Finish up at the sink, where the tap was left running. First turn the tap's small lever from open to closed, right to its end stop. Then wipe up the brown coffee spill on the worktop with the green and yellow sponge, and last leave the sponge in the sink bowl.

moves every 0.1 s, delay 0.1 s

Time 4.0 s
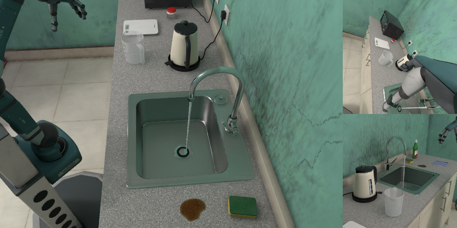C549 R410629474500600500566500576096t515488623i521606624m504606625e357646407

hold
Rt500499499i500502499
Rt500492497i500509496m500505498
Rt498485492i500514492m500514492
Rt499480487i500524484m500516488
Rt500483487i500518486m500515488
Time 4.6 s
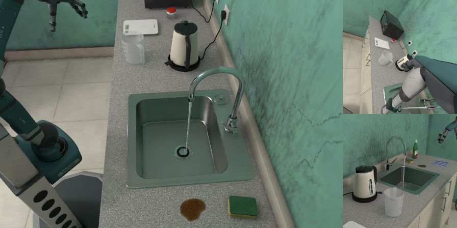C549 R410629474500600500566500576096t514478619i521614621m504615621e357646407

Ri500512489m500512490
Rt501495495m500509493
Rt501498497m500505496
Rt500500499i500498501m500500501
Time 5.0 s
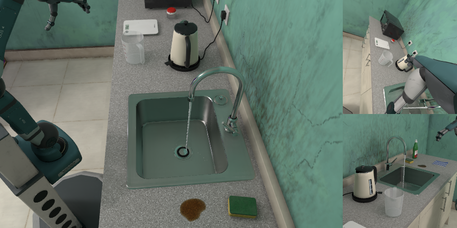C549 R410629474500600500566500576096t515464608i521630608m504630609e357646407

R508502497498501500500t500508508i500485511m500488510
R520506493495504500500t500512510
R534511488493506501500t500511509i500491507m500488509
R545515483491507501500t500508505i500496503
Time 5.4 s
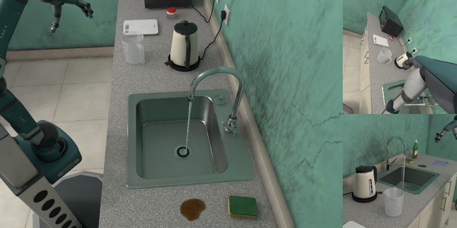C549 R415631472499600496568503573096t515472615i521617617m504620617e358645408

R550518479491507500500t500501501i500497502m500499500
R552521477492506499500t500508503i500488505m500495501
R552522474493505498500t500498498i500499500m500499500
R551523473493504498500t500500499i500503498
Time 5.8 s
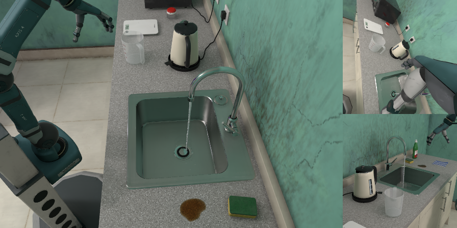C549 R435639464498599485575512566096t515479619i521610621m504615619e362644415

R550524471494504497500t500498499i500506497m500502500
R548525470495504496500
R546525468496505495500t501500500
R545526466496505495500t500501500
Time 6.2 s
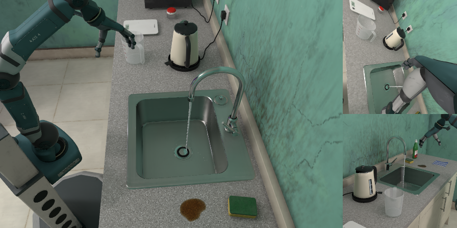C549 R454648453500597477579514560096t515478618i521615618m504616620e366644418

R543526464497505495500t499500500
R541525462497506495500t499500500
R539524460497507494500
R538525458498507494500
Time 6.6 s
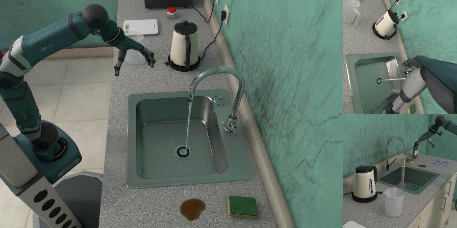C549 R472659439503596473584512553096t515478618i521615618m504616620e369644420

R536525456498507493500
R534525456498508493500
R533526456498507492500
R533527457498507492500
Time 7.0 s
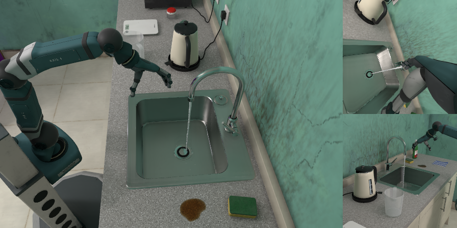C549 R486669422508595470590505543096t515478618i521615618m504616620e372644420

R532529458497507491500
R532531460497506490500
R532533464497505488500
R532535469496503488500
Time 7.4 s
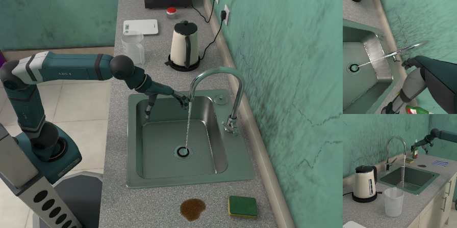C549 R500682406517593466594495534096t515478618i521615618m504616620e377645419

R530536476496502487500
R527536483496501487500
R524534490496499487500
R522533496495498487500
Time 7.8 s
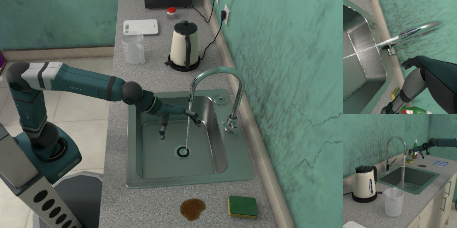C549 R512696397531587461593481532096t515478618i521615618m504616620e382645418

R519532501495497487500
R516531506495497486500
R515530510496497486500
R514529513496496487500
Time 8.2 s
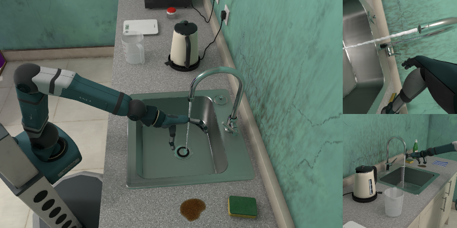C549 R521709397548576457587467537096t515478618i521615618m504616620e388646417

R515527516496496487500
R516524519496495487500
R517520518497496489500
R519514514498497492500
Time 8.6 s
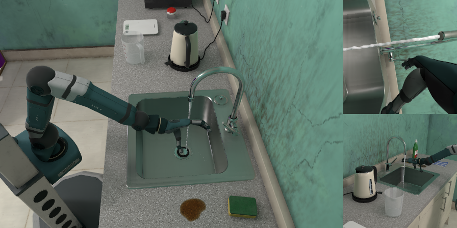C549 R528719404563564456577454545096t515478618i521615618m504616620e397649417

R515508509499498495500
hold
R501500502
hold
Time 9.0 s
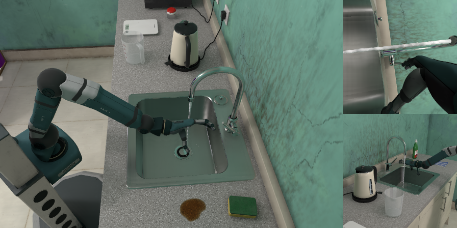C549 R533722407568559457573450547096t515478618i521615618m504616620e404652417

hold
hold
hold
Re503497500
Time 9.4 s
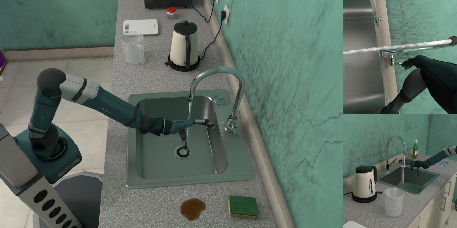C549 R533722407568559457573450547096t515478618i521615618m504616620e404652417

Re505495500
R500501500e506493500
Re507493500
Re508491500
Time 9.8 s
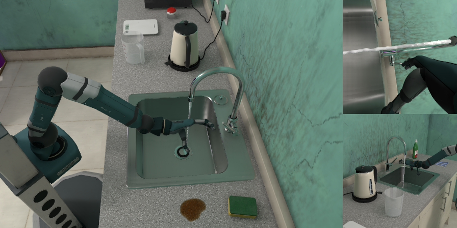C549 R533722407568559457573450547096t515478618i521615618m504616620e406650417

Re508490500
Re510490500
Re511489499
Re512488499
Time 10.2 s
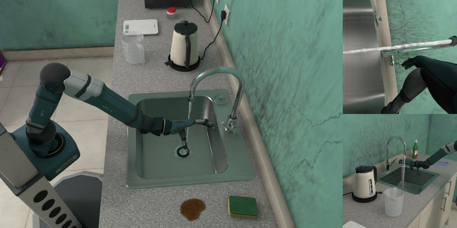C549 R533722407568559457573450547096t515478618i521615618m504616620e409646417

R500501500e513487499
Re514487499
Re514487499
Re514488499
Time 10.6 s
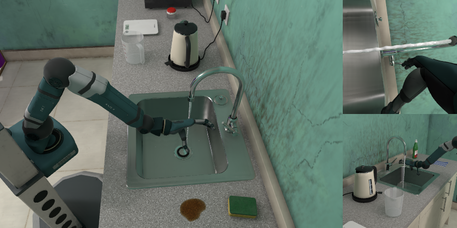C549 R533722407568559457573450547096t515478618i521615618m504616620e414640417

Re514488499
Re514488499
Re514489499
Re514490499
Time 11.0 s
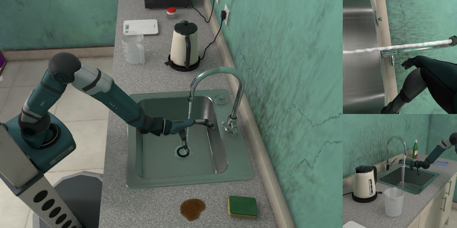C549 R533722407568559457573450547096t515478618i521615618m504616620e419635416

Re514490499
Re514490499
Re514491499
Re513491499
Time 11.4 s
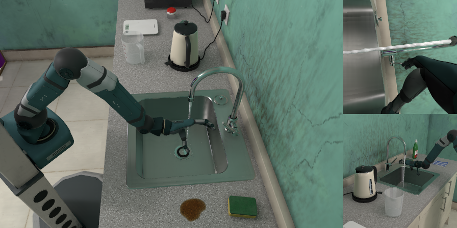C549 R533722407568559457573450547096t515478618i521615618m504616620e425631416

Re513492499
Re513492499
Re513492499
R500500500e512493499
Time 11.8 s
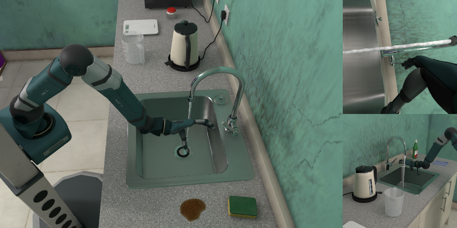C549 R533722407568559457573450547096t515478618i521615618m504616620e431627416

Re510494500
Re508495500
R500499500e506496500
Re505497500
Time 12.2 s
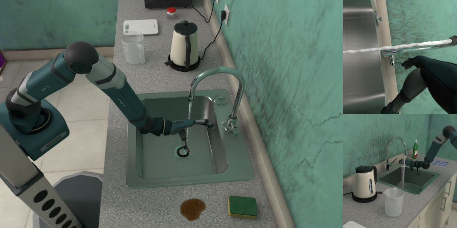C549 R533722407568559457573451547096t515478618i521615618m504616620e435625415

hold
Re503498500
hold
hold
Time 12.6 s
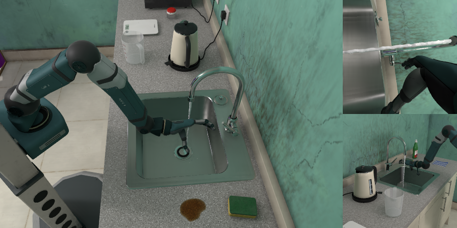C549 R533722407568559457573451547096t515478618i521615618m504616620e437624415

hold
hold
R511496501
R522493501
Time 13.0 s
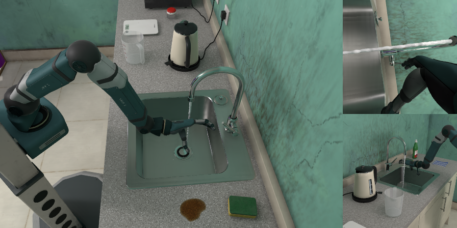C549 R533722407568559457573451547096t515478618i521615618m504616620e437624415

R527493501
R525493502
R522491502
R521489501500500499500
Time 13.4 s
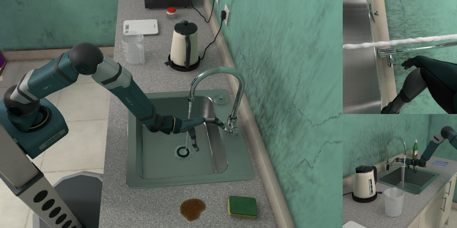C549 R543719407568559457573451548096t515478618i521615618m505613621e438626416

R521490500m499503499
R521491500m499504499
R522493500501500501500
R522495500m499506498
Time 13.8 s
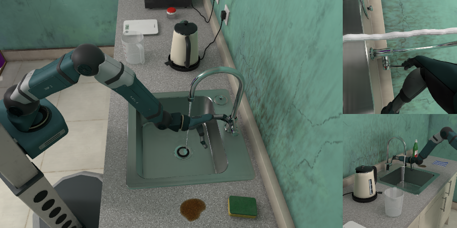C549 R551715408569559458572450548096t515478618i521615618m505612621e440627416

R520497499m499507498
R516498499m499508498
R511498498m499510498
Rm501513497
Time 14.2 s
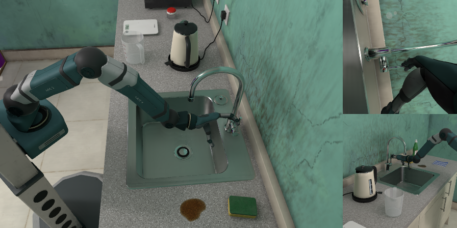C549 R557714409569559459572450548096t515478618i523615618m502608621e441630416

Rm501517496
Ri498500500m502519495
R505500496t500497499i498506496m502525490
R497499495t502492495i498510493m503527488
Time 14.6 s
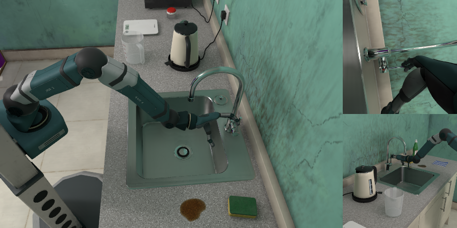C549 R557714409570559459571449548096t515478618i522615618m502607622e442631416

R487497492t501492495i497510492m503530485
R475494485500503502500t497495496i498507494m504530482
R465494479501504502500t499498498i499502498m505522485
R461497468502506502500i501498501m501501498
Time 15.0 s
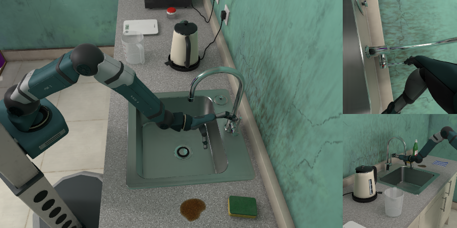C549 R550713405568560457573450545096t514470613i520626610m505637606e439627415

R462500461503508502500i501497503m499487509
R462500458504509502500m498484510
R462500457504509502500m499489507
R462501456504510503500
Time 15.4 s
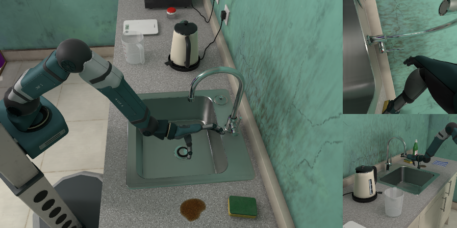C549 R534713390562564454579449535096t515469612i521624612m505627612e432619410

R463502456504510503500
R465502455505511504500
R469503454506511505500
R482505453506510508500
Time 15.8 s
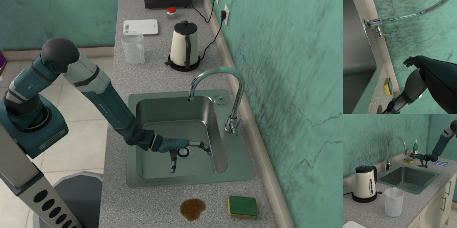C549 R519714373552570450585451520096t515470612i521624613m505624614e426613403

R498505454506509510500
R516504463505506511500
R528502473505503511500
R536499482504501510500
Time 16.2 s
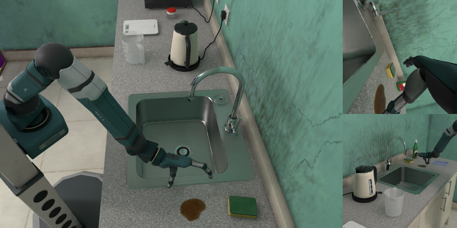C549 R520717356536580452592462507096t515470612i521624613m505624614e424613397

R538497486503500510500
R539496490503499510500
R539495493503499509500
R536496494504499508500
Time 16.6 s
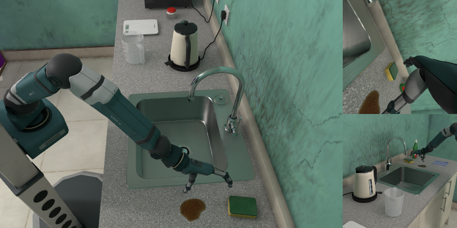C549 R535716351524587457597476505096t515470612i521624613m505624614e429620395

R533496494504500507500
R530497493504500506500
R528498492503501505500
R526500491503501504500
